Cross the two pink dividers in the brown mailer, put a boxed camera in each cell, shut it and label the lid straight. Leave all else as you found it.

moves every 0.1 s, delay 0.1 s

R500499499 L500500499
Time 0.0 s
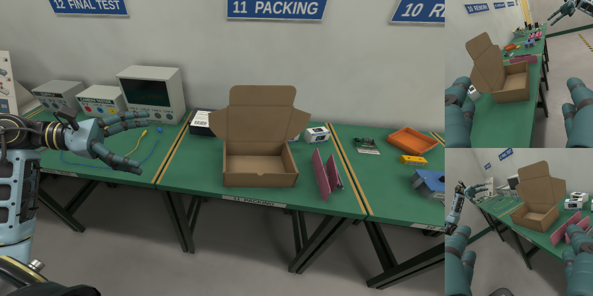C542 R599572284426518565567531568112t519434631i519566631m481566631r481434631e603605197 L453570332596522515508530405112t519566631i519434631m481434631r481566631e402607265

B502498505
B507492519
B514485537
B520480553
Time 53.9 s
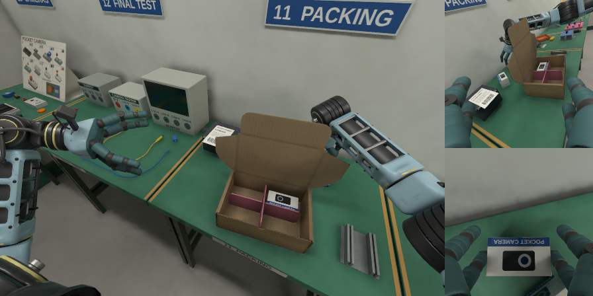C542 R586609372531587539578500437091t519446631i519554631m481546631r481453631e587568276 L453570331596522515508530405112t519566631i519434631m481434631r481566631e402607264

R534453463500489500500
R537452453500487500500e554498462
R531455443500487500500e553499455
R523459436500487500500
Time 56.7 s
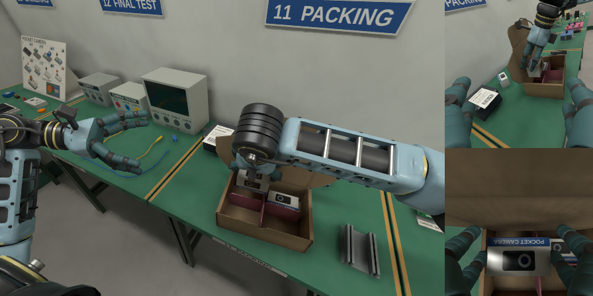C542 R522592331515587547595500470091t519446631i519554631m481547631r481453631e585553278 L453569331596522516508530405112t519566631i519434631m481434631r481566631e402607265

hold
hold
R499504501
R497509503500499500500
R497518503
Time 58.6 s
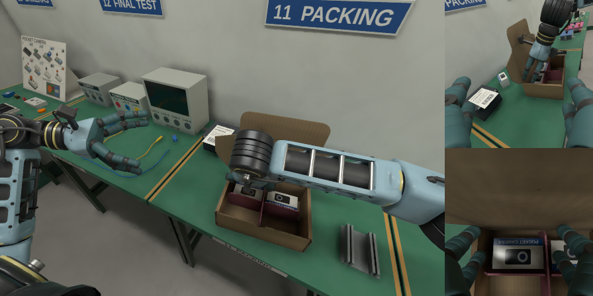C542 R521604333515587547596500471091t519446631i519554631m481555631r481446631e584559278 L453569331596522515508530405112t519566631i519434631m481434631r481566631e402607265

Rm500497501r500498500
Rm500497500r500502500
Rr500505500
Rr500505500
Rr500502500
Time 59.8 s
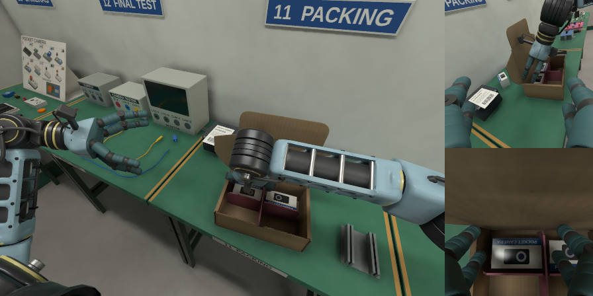C542 R521602332515587547596500471092t519446631i519554631m481553631r481447631e584558278 L453569331596522515508530405112t519566631i519434631m481434631r481566631e402607265

R522462484
R538459478
R551462474
R560466471
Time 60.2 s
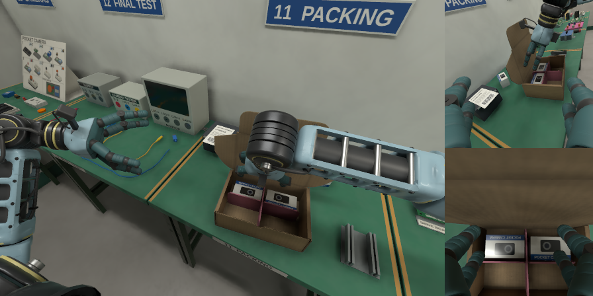C542 R531590327514587548596500471092t519446631i519554631m481554631r481446631e594553273 L453569331596522515508530405112t519566631i519434631m481434631r481566631e403607265

R563468470
R564468470
R565468470
R566468473
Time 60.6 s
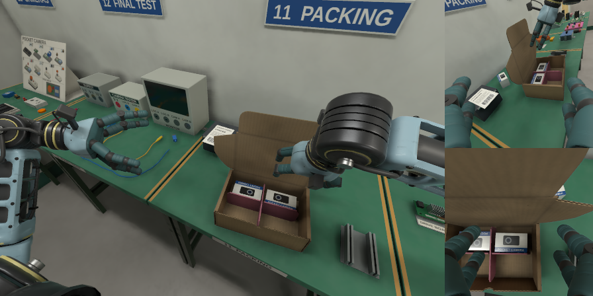C542 R551579317514587548596501471092t519446631i519554631m481554631r481446631e610550259 L453569331596522515508530405112t519566631i519434631m481434631r481566631e402607265

R567469478
R567472493
R564476510
R555483530
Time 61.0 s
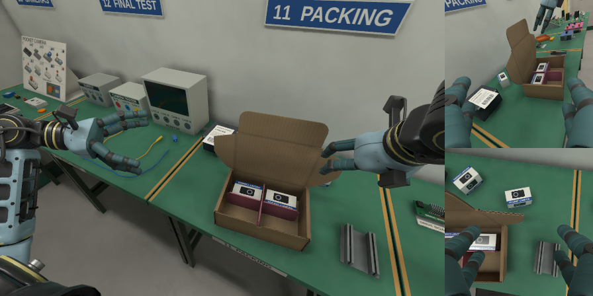C542 R573570314514587547596500471092t519446631i519554631m481554631r481446631e620549244 L453569332596522515508530405112t519566631i519434631m481434631r481566631e402607265

R544490542501501499500
R531495541
R520497532501500499500
R511497518
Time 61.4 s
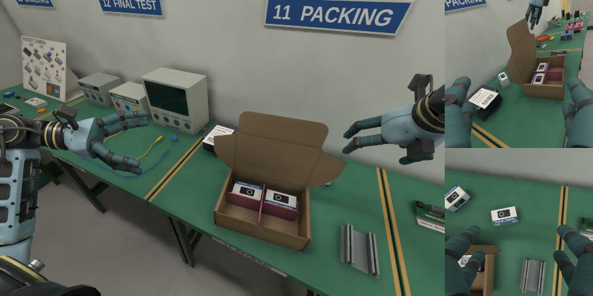C542 R585567327515587547596500470092t519446631i519554631m481554631r481446631e620550245 L453569332596522516508530405112t519566631i519434631m481434631r481566631e402607265

hold
hold
hold
hold
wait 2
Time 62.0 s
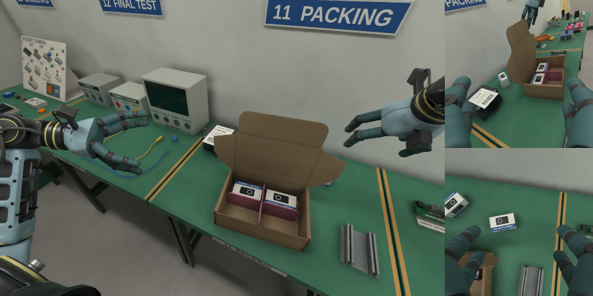C542 R586567329515587548596500471092t519446631i519554631m481554631r481446631e619549246 L453569332596522516508530405112t519566631i519434631m481434631r481566631e402607265

R500500499
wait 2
R500498499 L500498499
R500493499e500493501 L500493499e500492500
R500486499e500485500 L500485499e500485500
R500477499e500477501 L500477498e500477500
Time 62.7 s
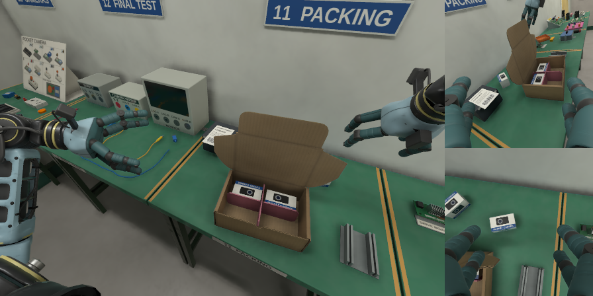C542 R586567329515587548596500471092t519446631i519554631m481554631r481446631e619549246 L453569332596522515508530405112t519566631i519434631m481434631r481566631e402607265

R500470498e499473501 L500470498e499473502
R500468498e499471502 L500468498e499471503
R500468499e499471502 L500468499e499471503
R500470499e499472501 L500470499e499471502
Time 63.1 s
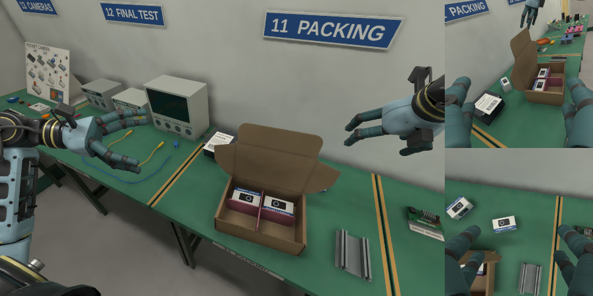C542 R586566329515587548596500471092t519446631i519554631m481554631r481446631e619549246 L453568331596522515508530405112t519566631i519434631m481434631r481566631e402607266

R500472499e499473501 L501471499e499472501
R500474499e500474500 L501474499e500473500
R500474499e500474500 L501473499e500473500
R501473499e500473500 L500473499e500473500
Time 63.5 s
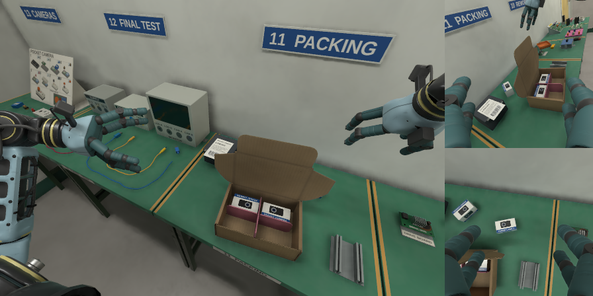C542 R586565329515587548596500471092t519446631i519554631m481554631r481446631e619549247 L453568332596522515508530405112t519566631i519434631m481434631r481566631e402606266

R501473498e500473500 L500473499e500473500
R500473498e500473500 L500473498e500473500
R500474498e500474501 L500474498e501474500
R500478499e500476500 L500478498e502475498
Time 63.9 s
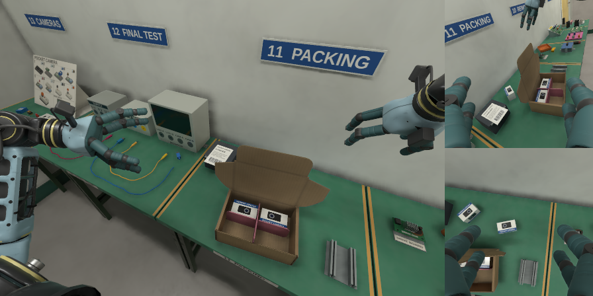C542 R586566329515587548596500471092t519446631i519554631m481554631r481446631e619549246 L453568331596522515508530405112t519566631i519434631m481434631r481566631e402606266

R500486499e501482500 L500485499e502482497
hold
hold
hold
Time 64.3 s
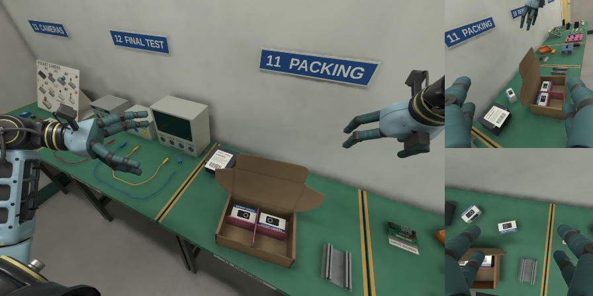C542 R586568329515587548596500471092t519446631i519554631m481554631r481446631e619550246 L453570332596522516508530405112t519566631i519434631m481434631r481566631e402607265

L501499500t500499500i500501500m500501500r500499500
L506502503499499501500t500488500i500512500m500512500r500488500
L514507509498498502500t500488500i500512500m500512500r500488500
L528514520497497504500t500489500i500511500m500511500r500489500
R501499499 L540521531496495506500t500489500i500511500m500511500r500489500
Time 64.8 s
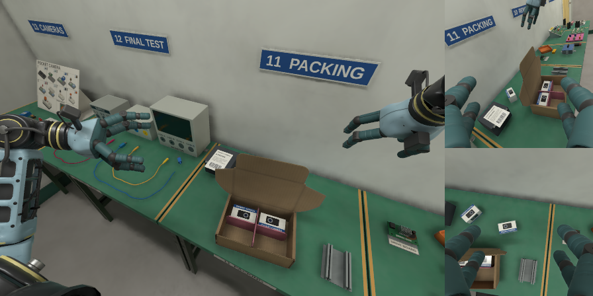C542 R586567329515587548596500471092t519446631i519554631m481554631r481446631e619550246 L456571334596524516509528405094t519555631i519444631m481444631r481556631e402607266

R501499499 L549526539495494507500t500489500i500511500m500511500r500489500
L554529544495493507500t500489500i500511500m500511500r500489500
L556531546495493507500t500498500i500503500m500503500r500497500
L556533546494493507500t500490499i500516499m500516499r500484499
